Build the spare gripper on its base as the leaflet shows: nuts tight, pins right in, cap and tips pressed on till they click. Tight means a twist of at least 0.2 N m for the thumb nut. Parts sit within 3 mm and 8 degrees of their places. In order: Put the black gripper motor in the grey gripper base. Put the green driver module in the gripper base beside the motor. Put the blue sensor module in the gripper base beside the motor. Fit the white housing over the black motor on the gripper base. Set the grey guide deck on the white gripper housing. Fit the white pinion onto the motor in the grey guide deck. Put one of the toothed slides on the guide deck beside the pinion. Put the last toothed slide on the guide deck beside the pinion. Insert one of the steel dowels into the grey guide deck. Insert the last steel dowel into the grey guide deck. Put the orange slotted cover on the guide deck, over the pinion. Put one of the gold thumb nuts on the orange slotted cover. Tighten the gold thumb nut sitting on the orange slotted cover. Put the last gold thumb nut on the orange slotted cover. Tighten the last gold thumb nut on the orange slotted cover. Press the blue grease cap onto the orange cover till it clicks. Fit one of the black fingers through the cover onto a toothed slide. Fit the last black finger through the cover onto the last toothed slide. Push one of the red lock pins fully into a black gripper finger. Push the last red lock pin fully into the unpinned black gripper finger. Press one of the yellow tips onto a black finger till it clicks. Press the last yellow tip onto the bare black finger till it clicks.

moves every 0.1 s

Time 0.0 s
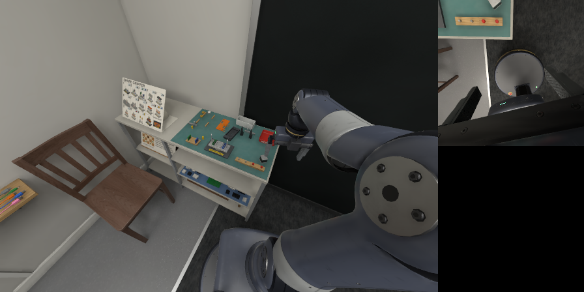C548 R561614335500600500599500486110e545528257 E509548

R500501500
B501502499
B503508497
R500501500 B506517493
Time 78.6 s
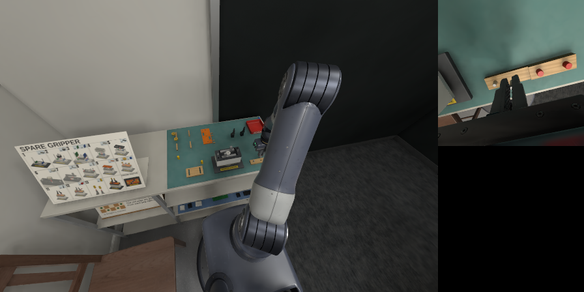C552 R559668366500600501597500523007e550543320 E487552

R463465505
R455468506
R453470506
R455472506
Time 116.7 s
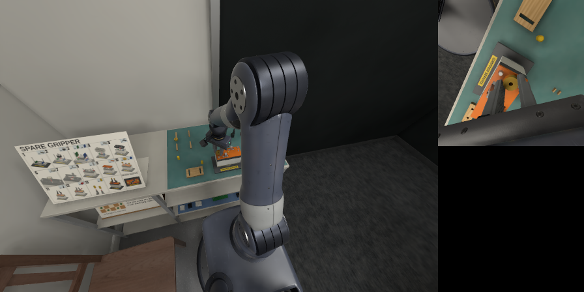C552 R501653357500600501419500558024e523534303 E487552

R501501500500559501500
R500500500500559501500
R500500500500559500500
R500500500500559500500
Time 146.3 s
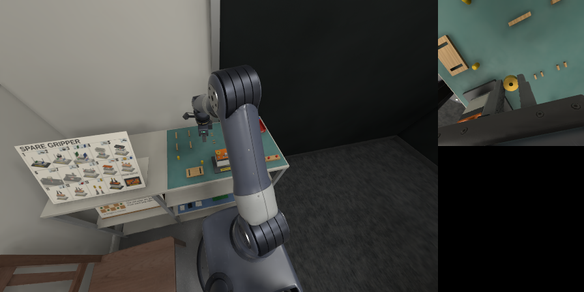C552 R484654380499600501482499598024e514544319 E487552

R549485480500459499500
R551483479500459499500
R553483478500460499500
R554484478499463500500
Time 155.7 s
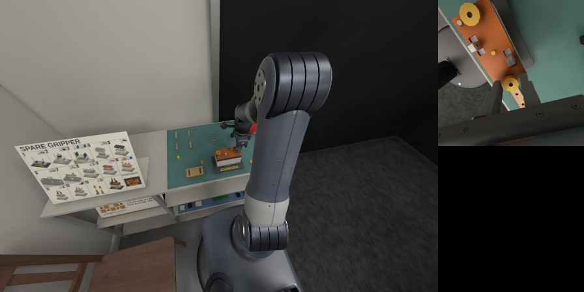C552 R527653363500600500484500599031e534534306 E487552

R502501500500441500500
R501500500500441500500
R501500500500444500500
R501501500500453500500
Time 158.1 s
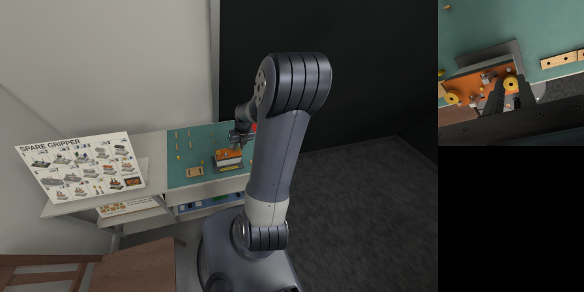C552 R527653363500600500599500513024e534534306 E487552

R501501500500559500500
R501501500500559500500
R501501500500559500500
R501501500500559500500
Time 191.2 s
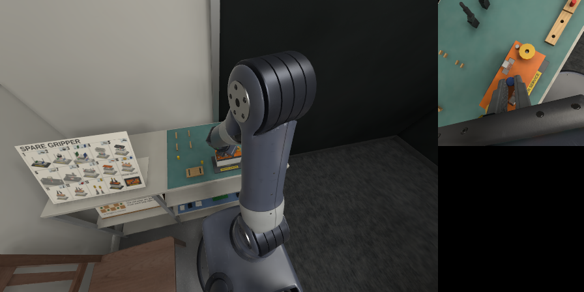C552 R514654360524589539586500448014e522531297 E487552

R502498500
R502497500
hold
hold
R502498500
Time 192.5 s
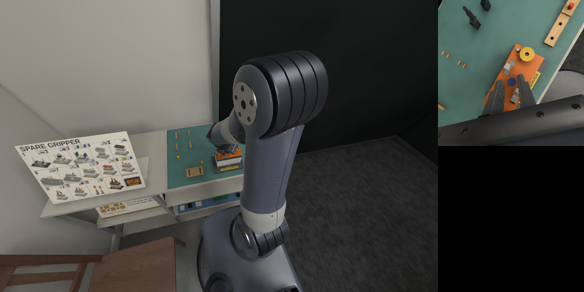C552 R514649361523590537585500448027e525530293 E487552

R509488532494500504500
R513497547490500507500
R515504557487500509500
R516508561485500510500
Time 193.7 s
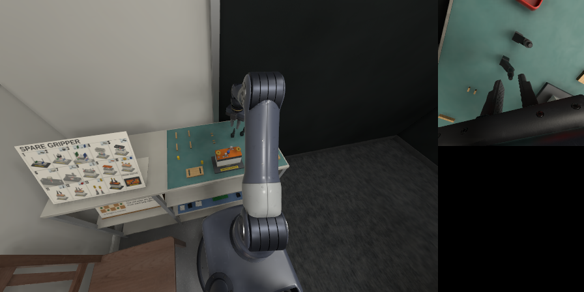C552 R525655407500600500585500448027e532555335 E487552

R501501500
hold
hold
R501507499
R501515499
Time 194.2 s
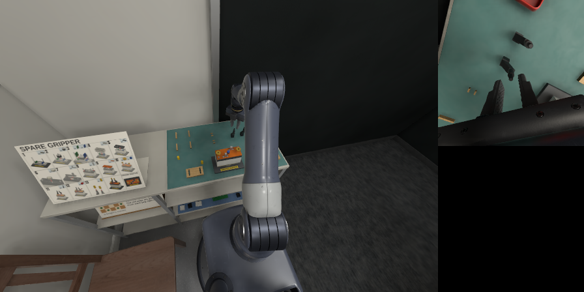C552 R525656407500600501585500448027e532555335 E487552

R500520499
R500520499
R501518499
R502514499
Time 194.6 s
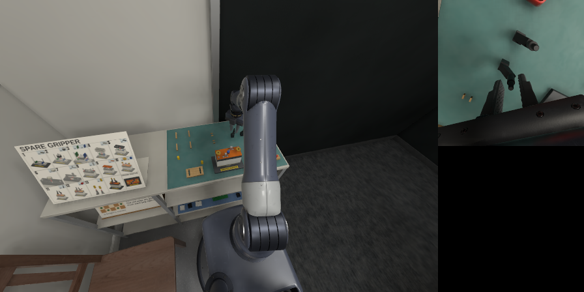C552 R524665407500600500585500448027e532558338 E487552

R502510500
R501506500
hold
R501501499
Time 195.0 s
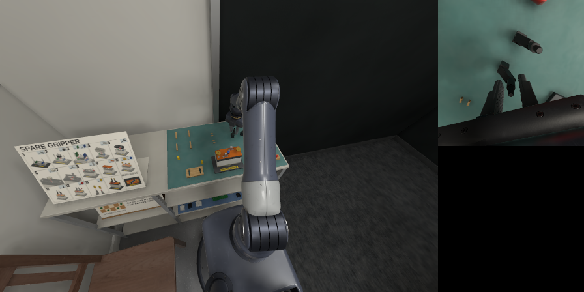C552 R524667407500600500585500448027e532560339 E487552

R501501499500500500473
hold
hold
hold
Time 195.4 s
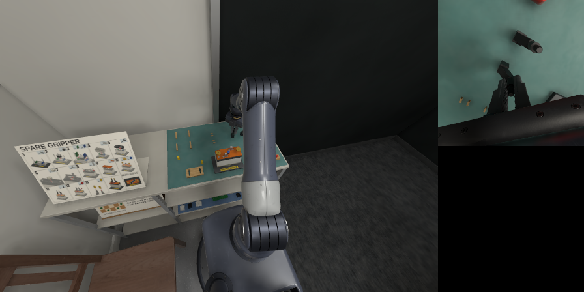C552 R524667407500600500585500448012e532560339 E487552

hold
hold
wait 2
R501490500
R501480498
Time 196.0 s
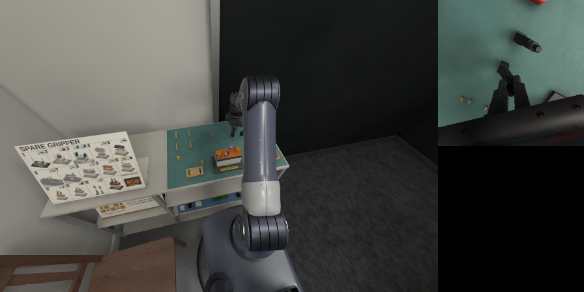C552 R524664407500600500585500448012e532559338 E487552

R500470488
R498466477
R496465465
R495467455
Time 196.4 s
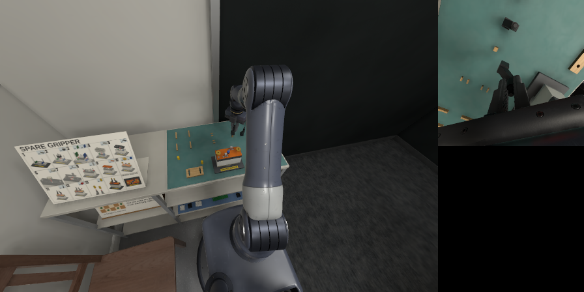C552 R523650395500600501585500448012e532548327 E487552

R495469451
R495469451
R494470451
R495472453
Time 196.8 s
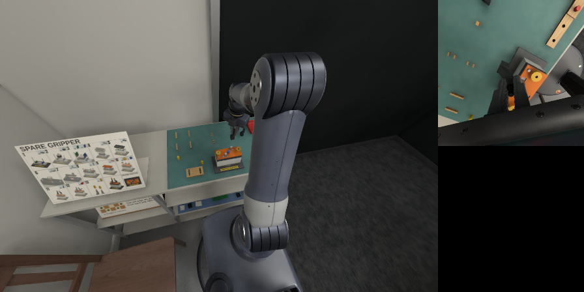C552 R520637374500600501585501448012e532534306 E487552

R496478460
R497486467
R498498478
R499506488
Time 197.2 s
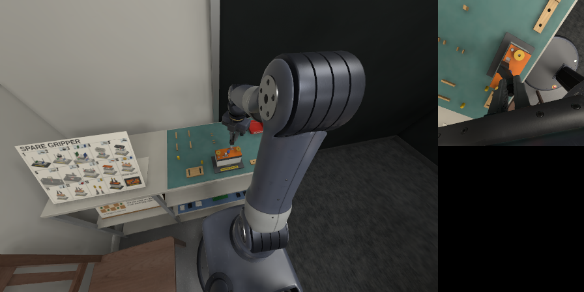C552 R519632362500600501585500448012e532529292 E487552

R500507496
R501504499
R502502500
hold
R501501500
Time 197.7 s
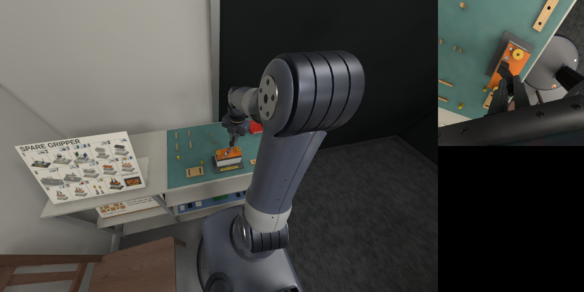C552 R519634361500600500585500448012e532529292 E487552

hold
hold
R501503500500501500500
R501505499
R501506499
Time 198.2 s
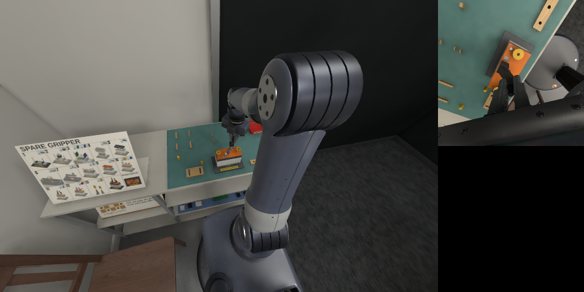C552 R519634361500600500585500447012e532529293 E487552

R502505499
R502505500
R501505500
R501504500
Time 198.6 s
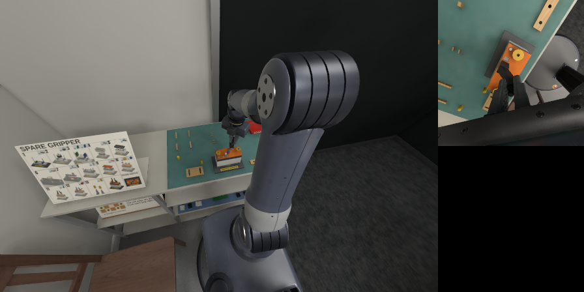C552 R519636361500600500585500447012e532529294 E487552

hold
hold
R501503500
R501506500
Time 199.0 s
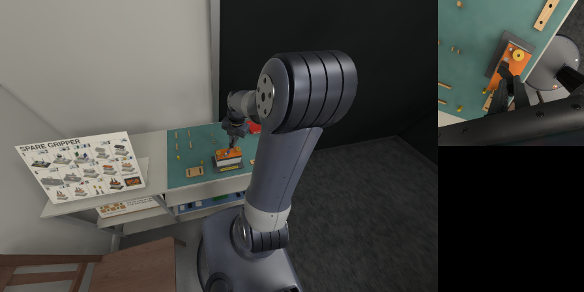C552 R519637361500600500585500447012e532530294 E487552

R502508499
R502509500
R501508500
R501506500
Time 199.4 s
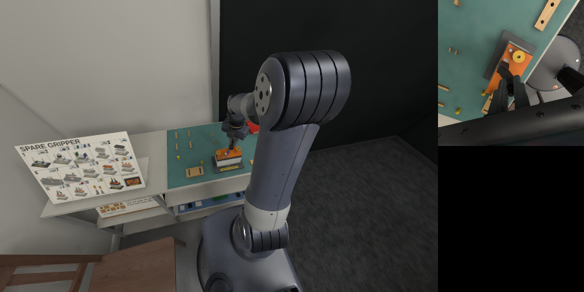C552 R519640361500600500585500447012e532530296 E487552

R501504500
R502504500
hold
hold
R501502500500500500510
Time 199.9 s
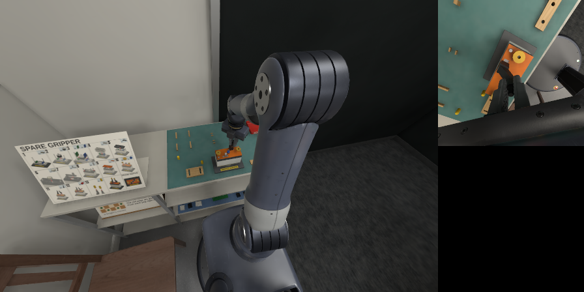C552 R519641361500600501585500447012e532530297 E487552

R501502500500500500508
hold
R502501499
R502495499
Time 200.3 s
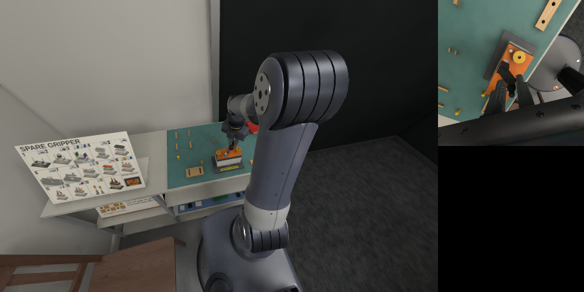C552 R519641361500600501585500447020e532530297 E487552

R501484500
R502475501500499500500
R503470503500498500500
R506478511500493500507
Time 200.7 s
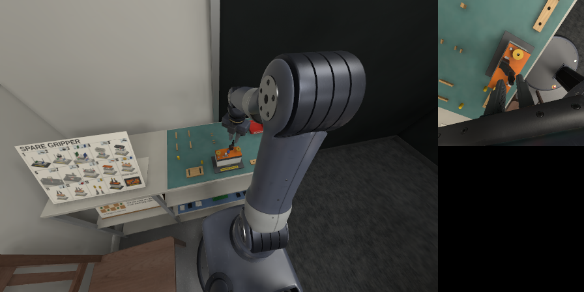C552 R519631362500600501586500448020e532529291 E487552

R512493524500487500500
R518509536499478500500
R522519545500468500500
R523524548500463500500
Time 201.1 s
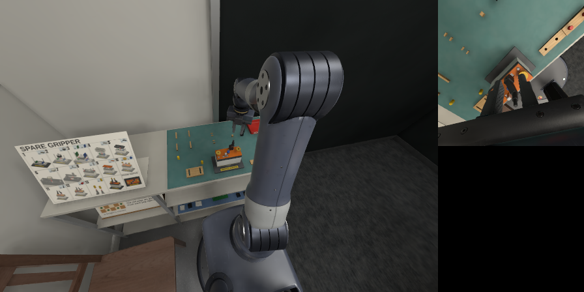C552 R525633376500600500598500479027e534533304 E487552

R523524547500461500500
R522524546501460500500
R522524547501460500500
R522526546501462500500
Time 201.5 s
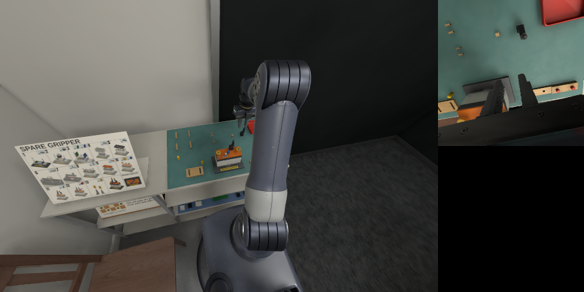C552 R534643397500600500593500537027e537544324 E487552

R520527540501469500500
R516526530501478500500
R509521517501487499500
R504514507501493499500
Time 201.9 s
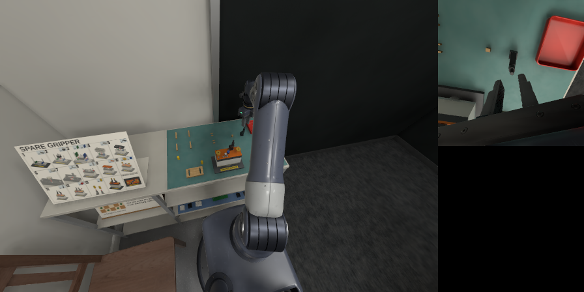C552 R540653410500600500574500567027e540556336 E487552

R501508502501497500500
hold
hold
hold
hold
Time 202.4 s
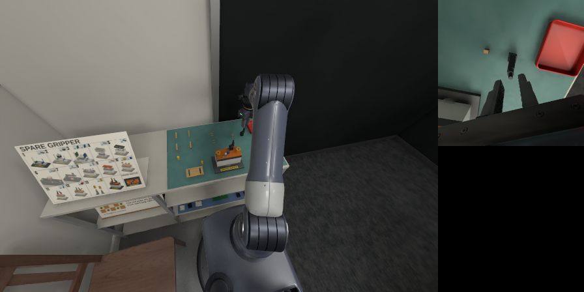C552 R540655410500600500572500569027e540557337 E487552

R501508499
R501515500
R501519500
R501520500
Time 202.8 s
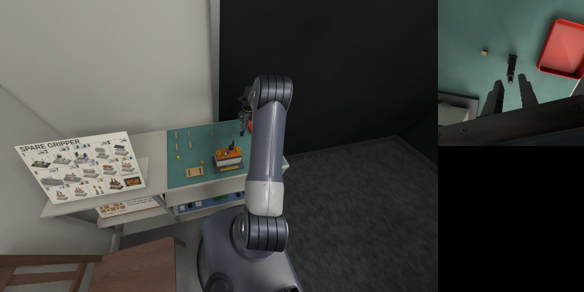C552 R540660411500600500572500569027e540559339 E487552

R501518499
R501515499
R501510499
R501507500
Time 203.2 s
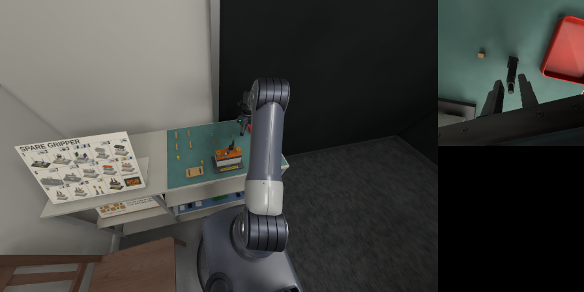C552 R540667410500600500572500569027e540562341 E487552

hold
hold
R501500499500500500473
hold
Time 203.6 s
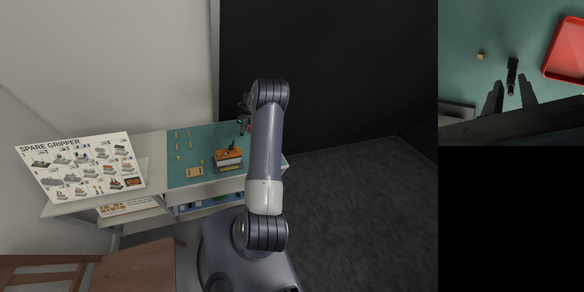C552 R540667411500600500572500569023e540562341 E487552

hold
hold
hold
hold
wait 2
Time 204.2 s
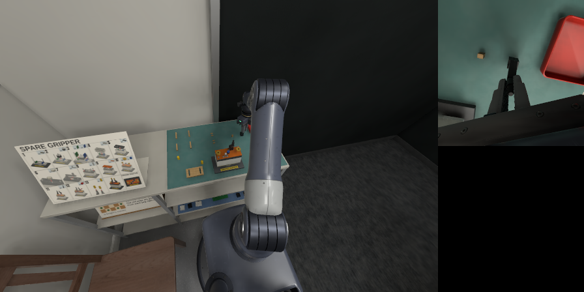C552 R540667410500600500572500569012e540562341 E487552

R501489500500502500500
R501476499500506500500
R498464495501517500500
R495459490500530501500
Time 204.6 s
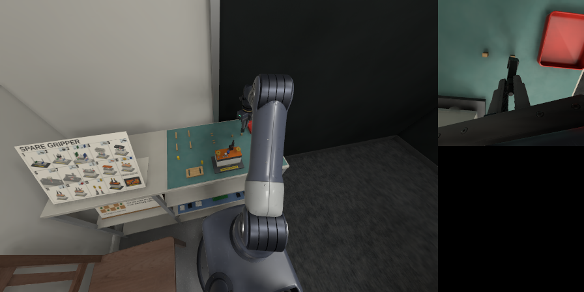C552 R539655409501600501584499554012e539557337 E487552

R492459484500538501500
R490465481500540500500
R488471479499541500500
R488475478499541501500
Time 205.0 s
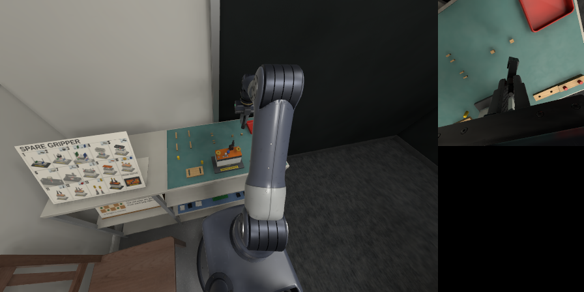C552 R534640401500600501600500496012e537547326 E487552

R487477477500542501500
R487479478500541500500
R488481478500541500500
R488482477500541501500
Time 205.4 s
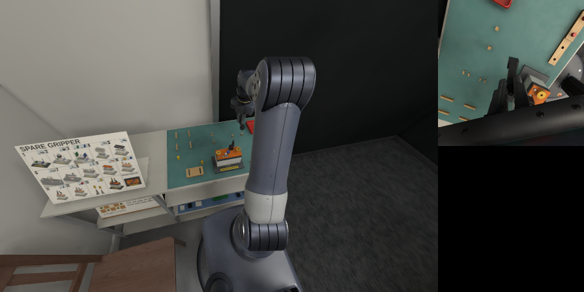C552 R529631391501600501579500439012e535539316 E487552

R487482476500542501500
R487482476499542501500
R487483477499541501500
R487483477500541500500
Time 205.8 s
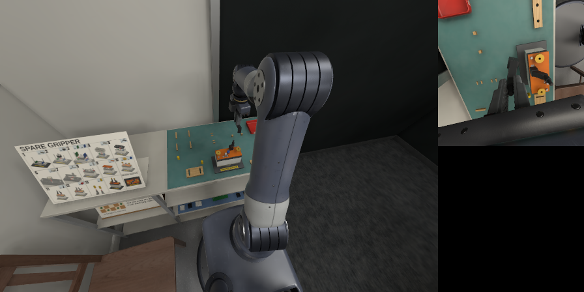C552 R522623381500600501528501404012e533534305 E487552

R486482476500542500500
R486480475500542501500
R485479473500542501500
R484481471499540500500
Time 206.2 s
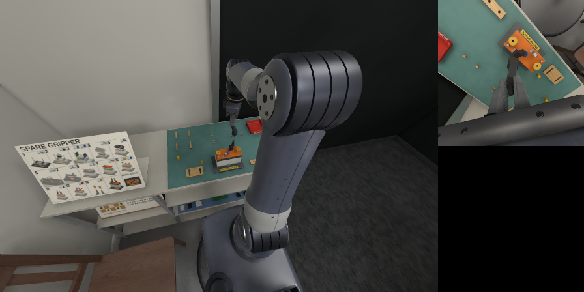C552 R515614369500600501466501406012e532529293 E487552

R483485471499536500500
R485494474500529501500
R490511481500523501500
R495527489500517500500
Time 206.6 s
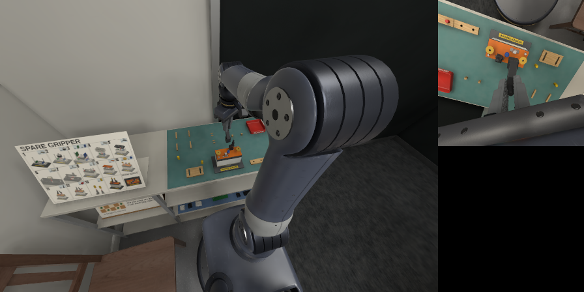C552 R510615360500600501431501427012e532527283 E487552

R498540495499510500500
R500544498
R502536500
R502524500
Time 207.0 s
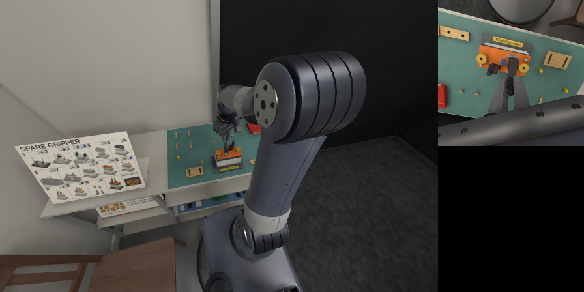C552 R509631359500600500427500431012e530528289 E487552

R502513500
R501506500
hold
hold
hold
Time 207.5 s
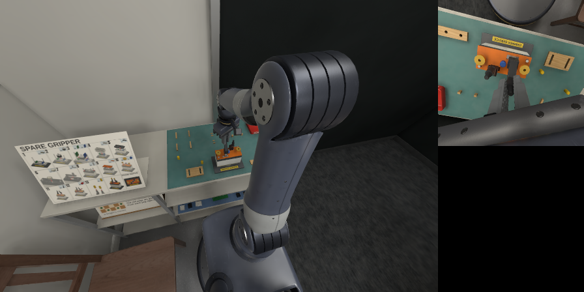C552 R509633359500600500427500431012e530529291 E487552

R502503500
R502506500
R501506500
R501505500501500501500
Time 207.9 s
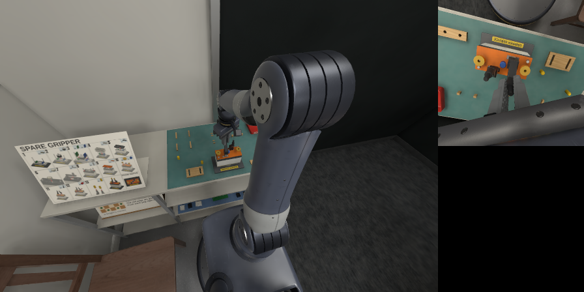C552 R509635359500600501427500431012e530529292 E487552

R502505500
R502505500500500500500
hold
hold
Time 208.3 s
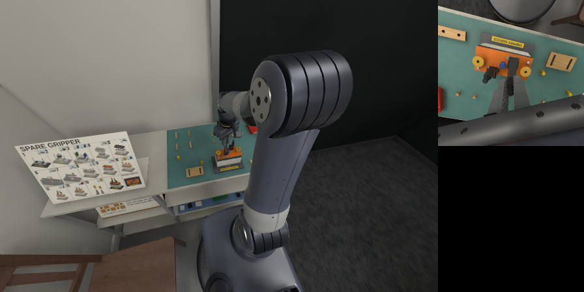C552 R509636359500600501427500431012e530529293 E487552

hold
R501504499
R501507499
R502508500
R502508500
